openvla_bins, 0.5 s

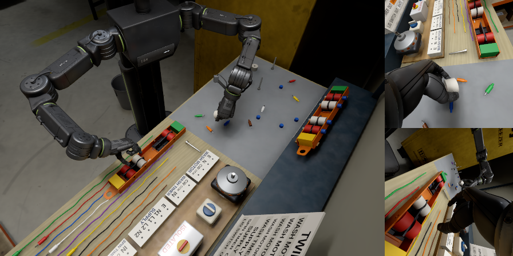R -213 106 897, 43 69 58, 63 -69 36, 31, tips 13 10 105, 13 69 106, 5 37 62, -8 33 55, -18 32 50. L 108 -57 1041, -18 23 95, 21 -94 27, 19, tips 13 -17 104, 13 -59 105, 5 -38 53, -8 -36 47, -18 -35 43. Base. Camera 1748, 1 -61 -79

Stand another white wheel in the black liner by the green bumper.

128 128 128 128 128 128 98 128 128 128 128 128 128 128 128 128 128 128 128 128 128 128 43 165 98 132 103 181 13 128 128 128 128 128 128 128 128 128 128 128 128 128 128 128 128 128 128
